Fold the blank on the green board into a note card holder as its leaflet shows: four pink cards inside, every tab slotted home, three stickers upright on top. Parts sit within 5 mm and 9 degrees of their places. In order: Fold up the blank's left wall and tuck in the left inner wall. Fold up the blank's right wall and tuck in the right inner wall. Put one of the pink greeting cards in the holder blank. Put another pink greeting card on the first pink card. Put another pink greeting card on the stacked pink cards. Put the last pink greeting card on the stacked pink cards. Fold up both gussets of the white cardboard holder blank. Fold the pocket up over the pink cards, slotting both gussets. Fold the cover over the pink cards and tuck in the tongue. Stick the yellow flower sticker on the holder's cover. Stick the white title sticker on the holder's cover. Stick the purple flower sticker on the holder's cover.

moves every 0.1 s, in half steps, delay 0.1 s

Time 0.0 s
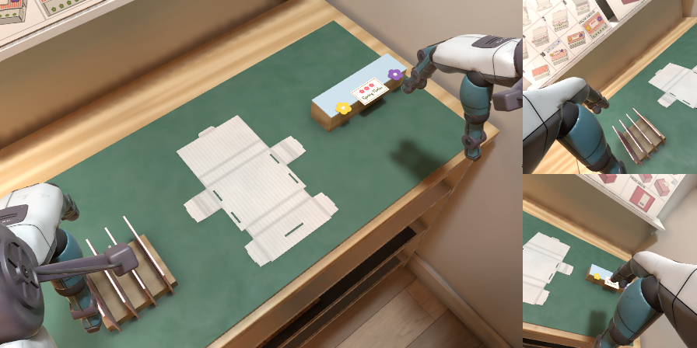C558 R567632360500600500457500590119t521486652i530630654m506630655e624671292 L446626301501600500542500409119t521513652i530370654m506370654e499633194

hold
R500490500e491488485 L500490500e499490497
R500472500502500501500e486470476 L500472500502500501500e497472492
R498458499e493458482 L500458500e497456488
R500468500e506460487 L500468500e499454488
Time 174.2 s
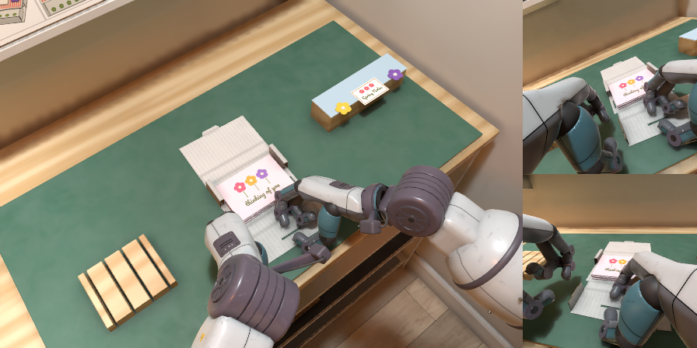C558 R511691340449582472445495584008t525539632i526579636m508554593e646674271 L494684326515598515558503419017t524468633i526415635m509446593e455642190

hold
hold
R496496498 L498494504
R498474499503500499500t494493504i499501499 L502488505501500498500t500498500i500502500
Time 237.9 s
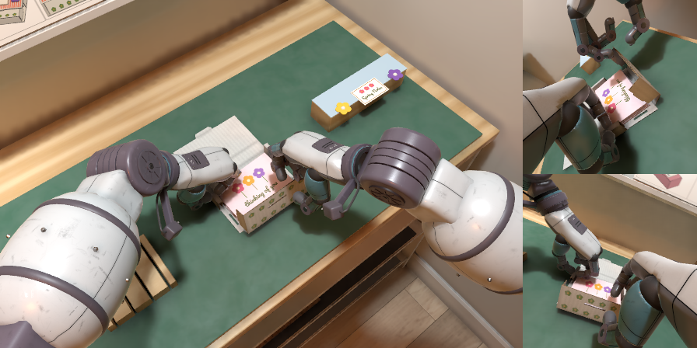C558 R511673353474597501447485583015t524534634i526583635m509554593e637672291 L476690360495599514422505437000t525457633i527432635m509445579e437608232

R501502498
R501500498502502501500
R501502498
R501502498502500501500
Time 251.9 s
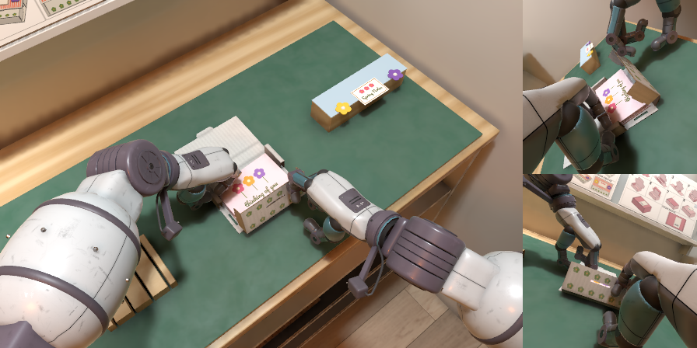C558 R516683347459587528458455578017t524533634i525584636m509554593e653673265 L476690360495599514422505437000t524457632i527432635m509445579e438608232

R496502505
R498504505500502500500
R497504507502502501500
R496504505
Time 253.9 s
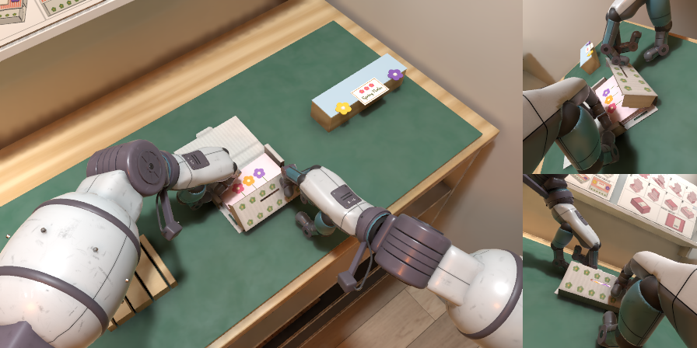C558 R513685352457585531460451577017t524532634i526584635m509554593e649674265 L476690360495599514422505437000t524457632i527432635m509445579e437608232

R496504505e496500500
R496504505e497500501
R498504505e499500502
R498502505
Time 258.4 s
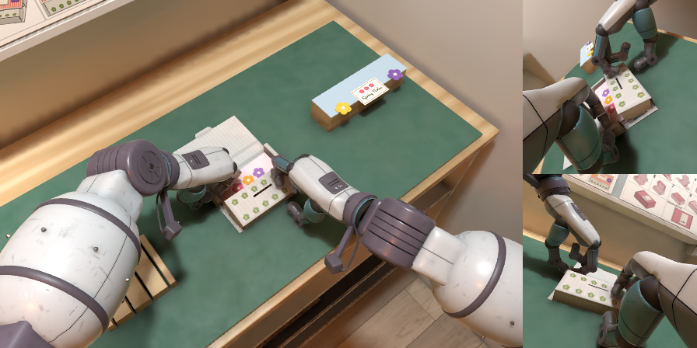C558 R509686358458586529458454578017t524532634i525585636m509554593e645674273 L476690360495599514422505437000t524457633i527432635m509445579e438608232

hold
R497502503
hold
hold
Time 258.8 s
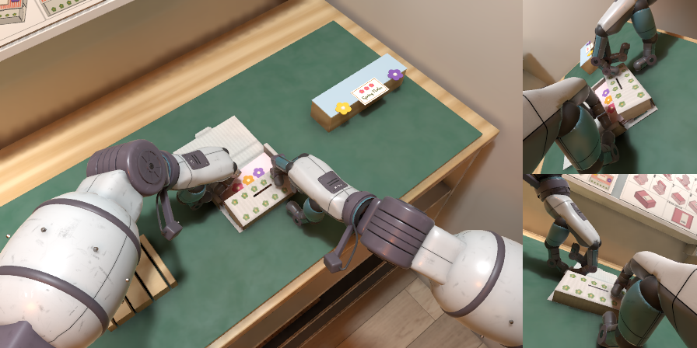C558 R508686358458586529458454578017t524532634i525585636m509554593e645674273 L476690360495599514422505437000t524457633i527432635m509445579e437608232

Ri500500499
hold
R498504504
R497504507498500499500
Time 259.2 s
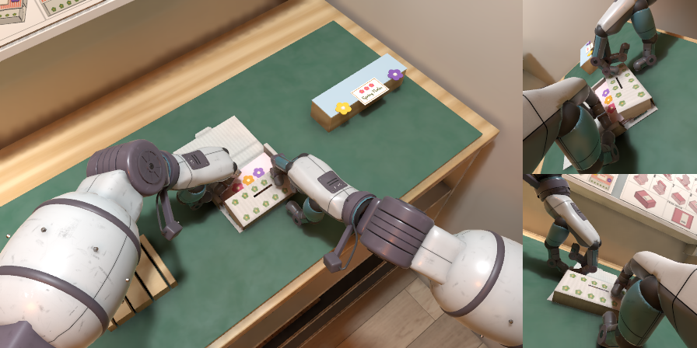C558 R508686358458586529458454578017t524532634i526584634m509554593e645674273 L476690360495599514422505437000t524457633i527432635m509445579e437608232

R494502508496500498500i499500501
R494502508496500498500
R494504508495498496500
Ri499501501
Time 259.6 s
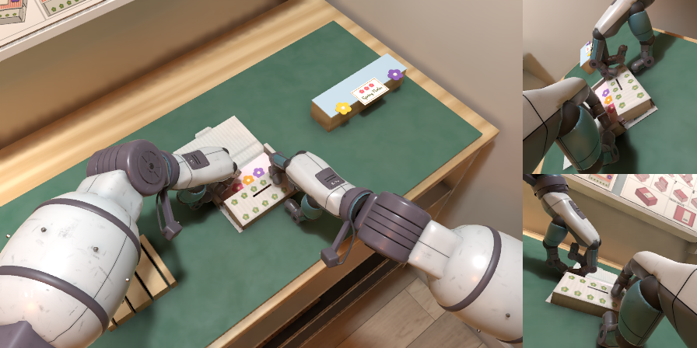C558 R508686359459587527458456579016t524532634i526584635m509554593e644674275 L476690360495599514422505437000t524457632i527432635m509445579e438608232

hold
hold
hold
R497502503495500498500
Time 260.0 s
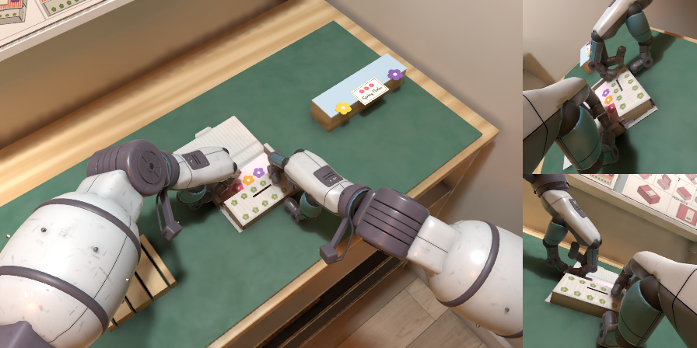C558 R507686360460588526456457579017t524533634i525584635m509554593e644674277 L476690360495599514422505437000t524457632i527432635m509445579e437608232

R497504503492498494500
R496504505490498493500
R496506505490498493500
R497508503490498493500
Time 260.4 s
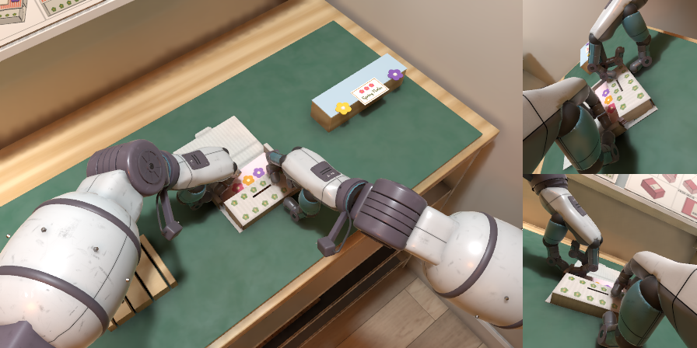C558 R507686360463591521454463581016t524533634i526584635m509554593e643673281 L476690360495599514422505437000t524457633i527432635m509445579e438608232

R497510503492498494500
Ri499501502
hold
Ri499502503
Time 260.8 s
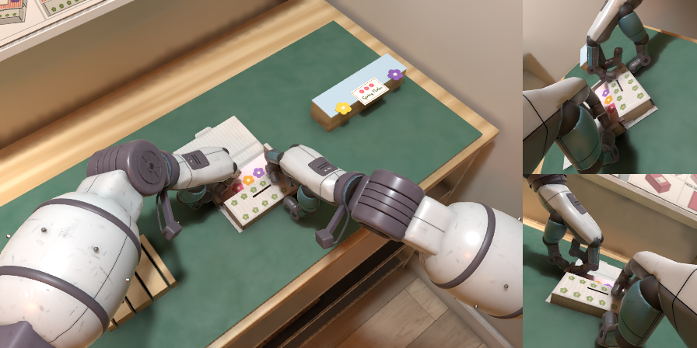C558 R507686360465592517453467582016t524533634i526584634m509554593e642673284 L476690360495599514422505437000t524457633i527432635m509445579e438608232

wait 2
R497514501495498498500i499503503
R497516503493498495500
R497518503492498494500
R497520503492498494500i499503504
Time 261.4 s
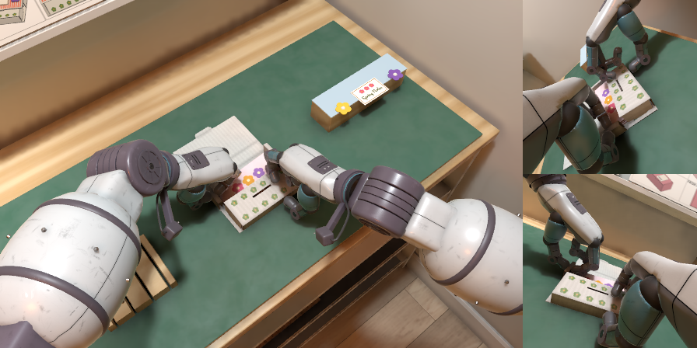C558 R507686360466593515452469582016t524533634i526584634m509554593e642672285 L476690360495599514422505437000t524457633i527432635m509445579e438608232

R497522503492498494500e497498516
R497524501e499498513
R497524501495500496500i498504505
hold
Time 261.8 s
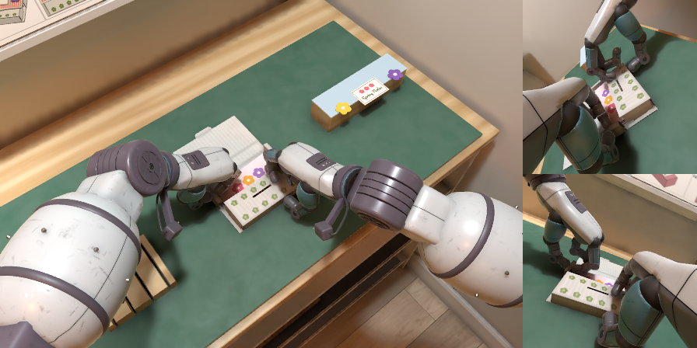C558 R507686360468594512450472582016t524533634i526584634m509554593e641672288 L476690360495599514422505437000t524457633i527432635m509445579e438608232

hold
R497518501502502501500i498505506
R498514499508504506500
R498510499515504511500
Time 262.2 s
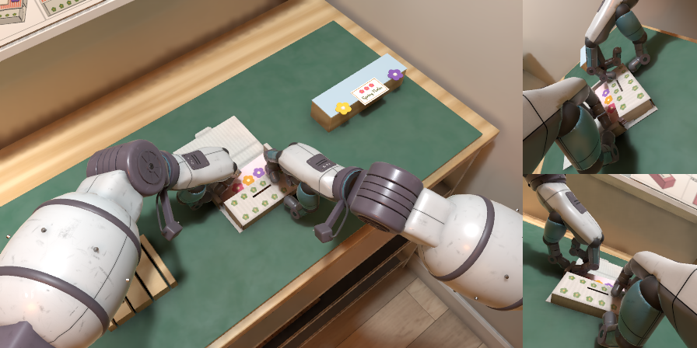C558 R507686360467594513451471582016t524533634i526583634m509554593e641672288 L476690360495599514422506437000t524457633i527432635m509445579e438608232

R500508500518504513500
R500506500517504512500
R501504498515504511500
Ri499503501
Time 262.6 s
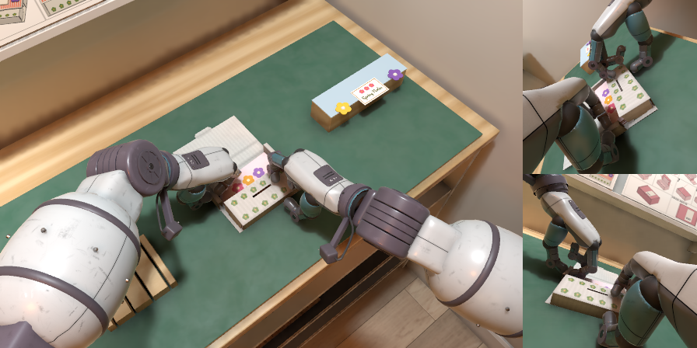C558 R507686360459587527457455579018t524533634i524587639m509554593e644674277 L476690360495599514422505437000t524457633i527432635m509445579e437608232

Ri500500499
R499502502i500499498
Ri500498497
hold
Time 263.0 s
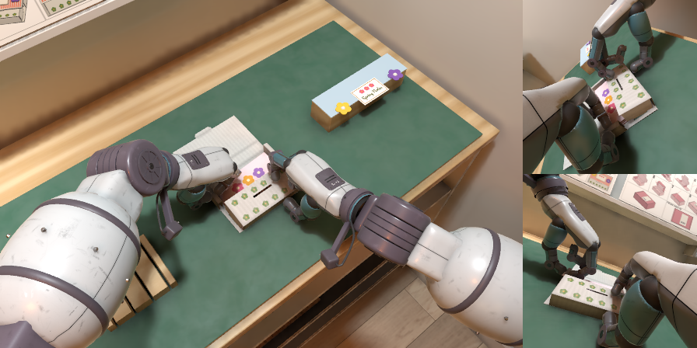C558 R507686360458586530459453578019t524532634i525588638m509554593e644674274 L476690360495599514422505437000t524457633i527432635m509445579e437608232

Ri500498498
Ri500498498
Ri500498499
Rt500499499i500499499
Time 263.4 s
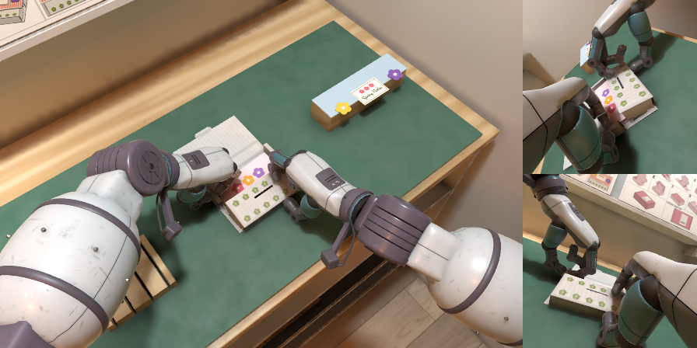C558 R507686360458586530459453578018t524532634i525586635m509554593e644674274 L476690360495599514422505437000t524457633i527432635m509445579e437608232

Rt500501499i500497499m500500499
R501494503497498497500t501504498i501495498m500500496
R505476504489492491500t501506498i501493498
R511458505481488483500m500500496e518478598
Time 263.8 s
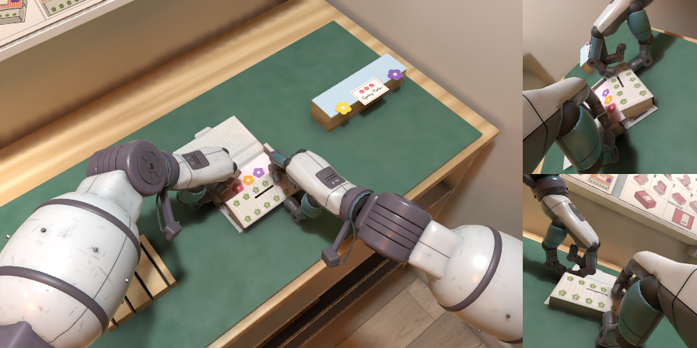C558 R508685360459587528457455578015t524533633i526583634m509554590e644674275 L476690360495599514422505437000t524457633i527432635m509445579e437608232

R513450501477486477500t499498501i499503502m500500504e509472609
R514452498475480472500t499495502
R513460499476476470500
R508480501485482480500
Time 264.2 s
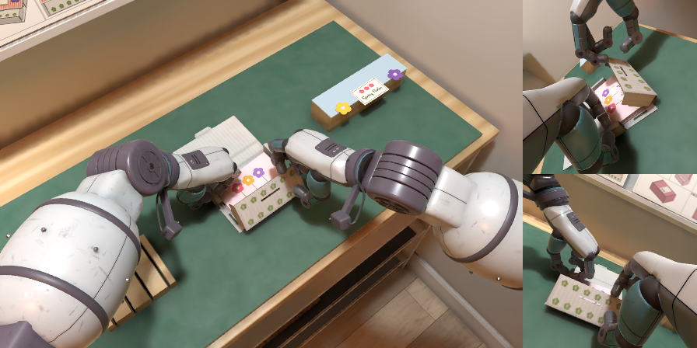C558 R511676359470595512444472578014t524534633i526583635m509554592e646669296 L476690360495599514422505437000t524457633i527432635m509445579e437608232

hold
hold
hold
L499500502500500500500
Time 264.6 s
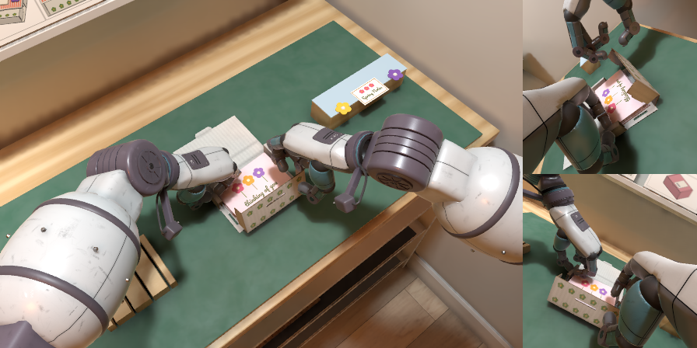C558 R512673358478597504436482575017t524532633i525584635m509554593e645665305 L476690360495599514422505437000t524457632i527432635m509445579e437608232

hold
hold
hold
R501502498 L501502498
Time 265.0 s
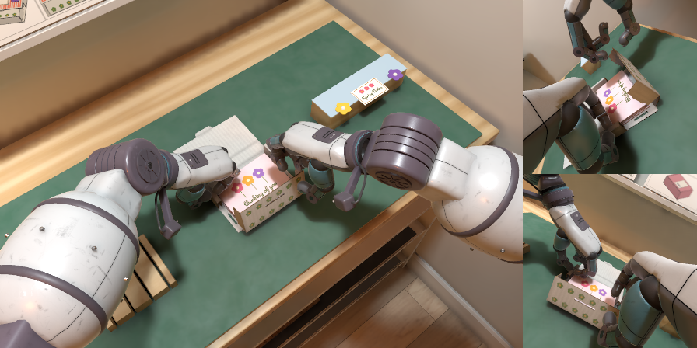C558 R512673359478597504436482575017t524532633i525584635m509554593e645665305 L476689361496599514422506437000t524457633i527432635m509445579e437608232

R501500498499498497500 L501504498
R503492497492492492500 L503508499
R509484500485482485500 L504512500499502502500
R510484507479470473500
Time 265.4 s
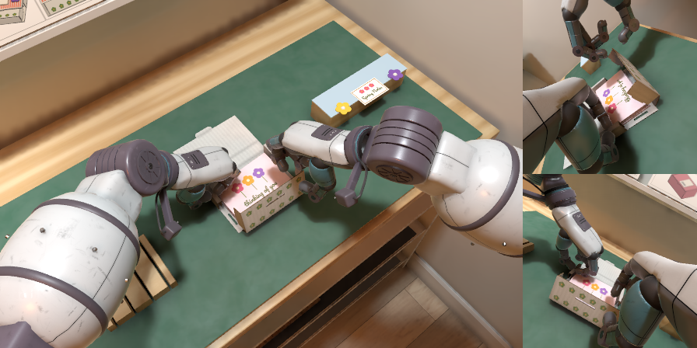C558 R513672358481598500432487572017t524532633i525584635m509554593e645664307 L476689361495599515422506437000t524457633i527432635m509445579e437608232

R512490512472460464500
R512492512471456461500 L503512499
R511498509472456464500
R508508508476462470500
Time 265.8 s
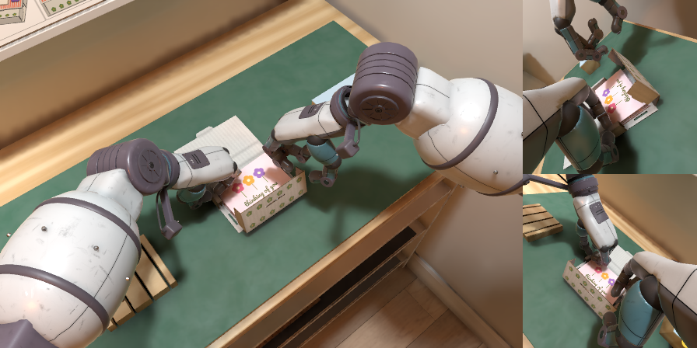C558 R517670359510598481415518550017t524532633i525584635m509554593e638654326 L476690361495599514422505438000t524457632i527432635m509445579e438608232

R506518507484468477500
R507528505489474484500
R505530504493482490500
R503518503496490494500
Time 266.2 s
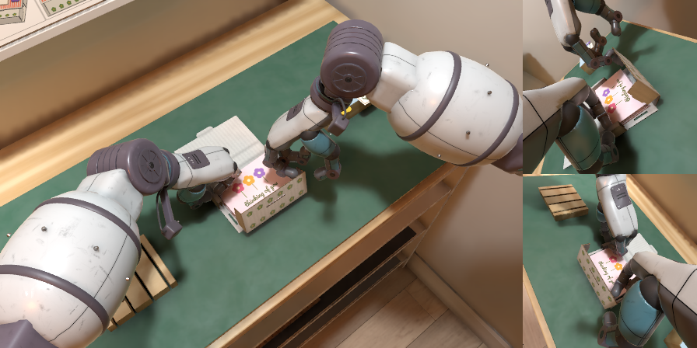C558 R520674360529592476411536527017t524532633i525584635m509554593e631648335 L476690361495599514422505438000t524457632i527432635m509445579e438608232

R500506500
hold
hold
R503500508 L501512498
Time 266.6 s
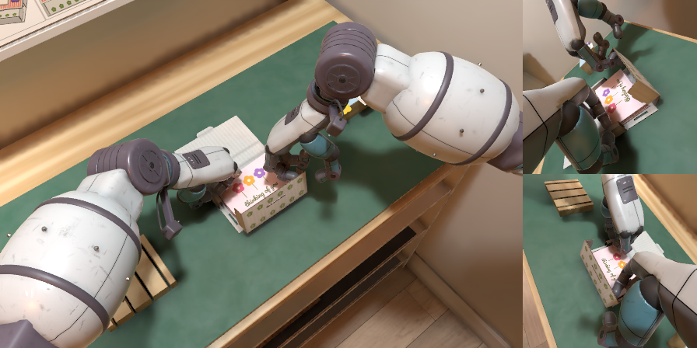C558 R520676359532592476410537524017t524532633i525584635m509554593e630648336 L476690361495599514422505438000t524457632i527432635m509445579e438608232

R507500514
R509500515
R509502510
hold
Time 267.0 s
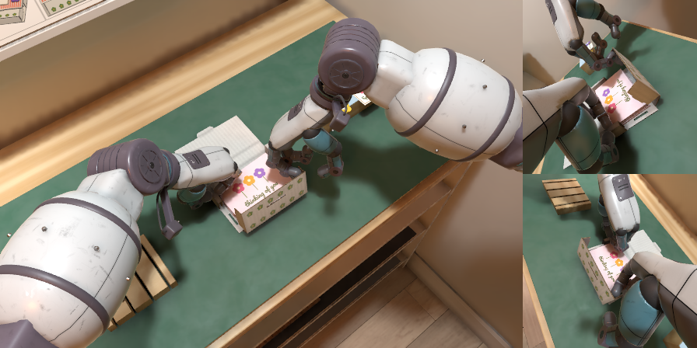C558 R521676362532592476410537524017t524532633i525584635m509554593e631647337 L476690361495599514422505438000t524457632i527432635m509445579e438608232

hold
hold
R496502498
R492500492
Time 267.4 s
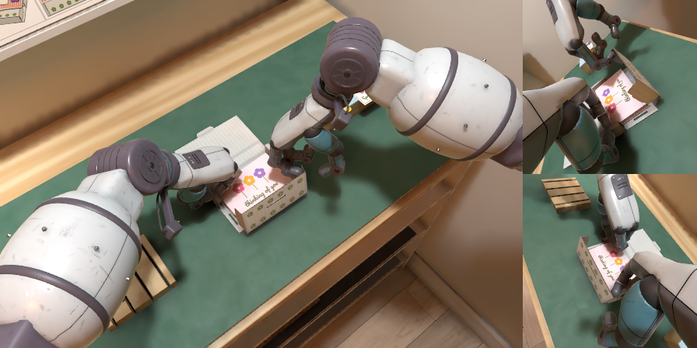C558 R522676362532592476410537524017t524532633i525584635m509554593e631647337 L476690361495599514422505438000t524457632i527432635m509445579e438608232

R490500489
R490500489
hold
hold
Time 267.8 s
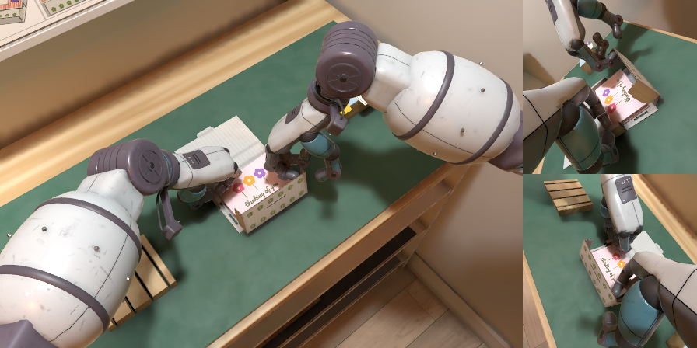C558 R520676360532592476410537524017t524532633i525584635m509554593e630648336 L476690361495599514422505438000t524457632i527432635m509445579e438608232

R499502502
hold
R499498502
R502480505
R506466511
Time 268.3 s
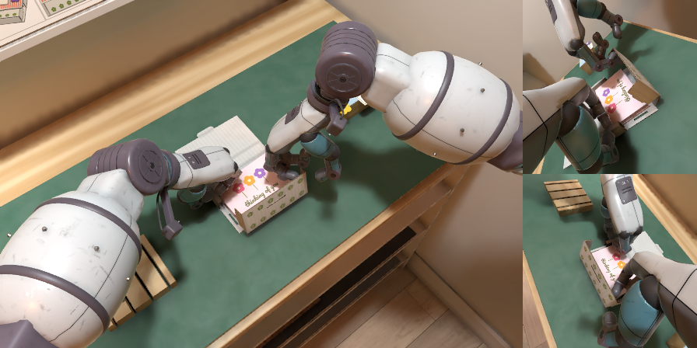C558 R520675360532592476410537524017t524532633i525584635m509554593e630648336 L476690361495599514422505438000t524457632i527432635m509445579e438608232

R520470520
R534486526500500500500
R538504528
R531518525
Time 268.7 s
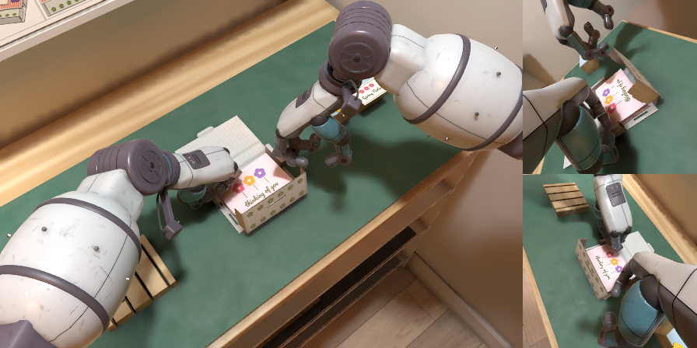C558 R525670364531592476410537525017t524532633i525584635m509554593e633645339 L476690361495599514422505438000t524457632i527432635m509445579e438608232

R518532514
R506538507
R501528503
hold
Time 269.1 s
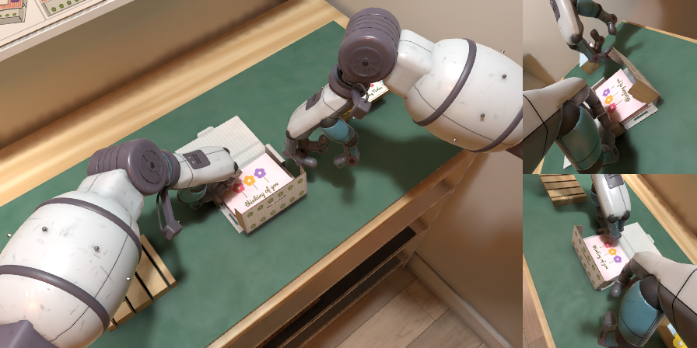C558 R528675367531592476410537524017t524532633i525584635m509554593e637646338 L476690361495599514422505438000t524457632i527432635m509445579e438608232

hold
hold
R496500498
R493500495
R491502496
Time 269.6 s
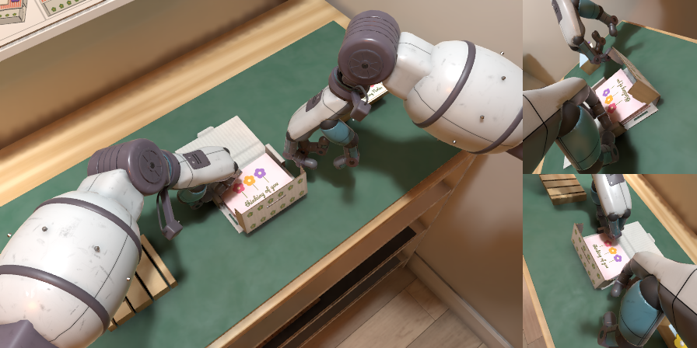C558 R528677367531592476410537524017t524532633i525584635m509554593e637646337 L477690361495599514422505438000t524457632i527432635m509445579e438608232

R493502497
hold
hold
hold
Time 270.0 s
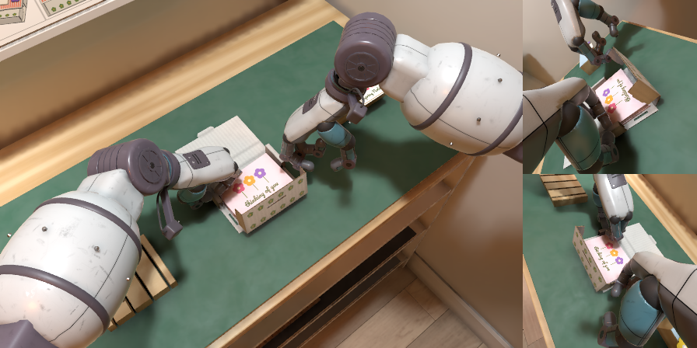C558 R527677366531592476410537524017t524532633i525584635m509554593e636646337 L477690361495599514422505438000t524457632i527432635m509445579e438608232

R497502501
R496502498
R495500498
R496500498
hold
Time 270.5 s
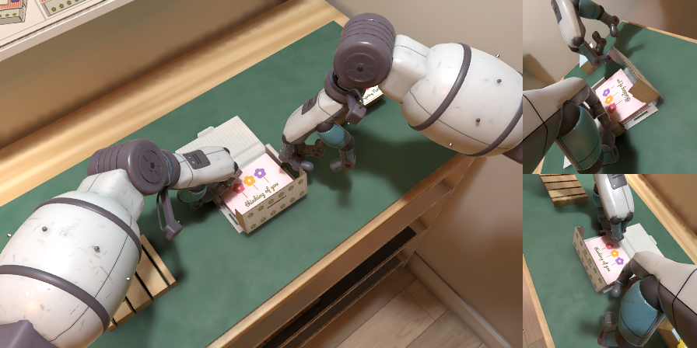C558 R527677365531592476410537524017t524532633i525584635m509554593e636646337 L477690361495599514422505438000t524457632i527432635m509445579e438608232

hold
R496502498
R495502498
hold
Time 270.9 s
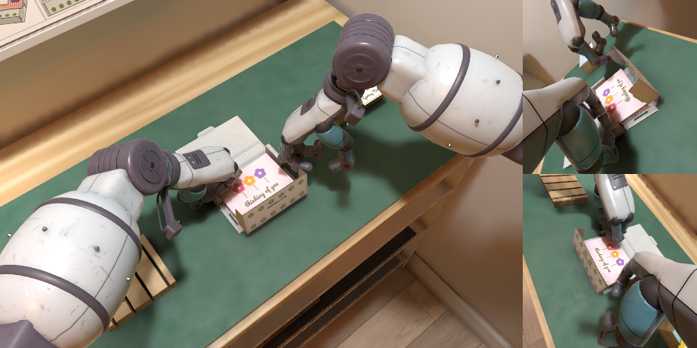C558 R526677365531592476410537524017t524532633i525584635m509554593e636646337 L477690361495599514422505438000t524457632i527432635m509445579e438608232

hold
hold
R502502505
R505500509
R508500512
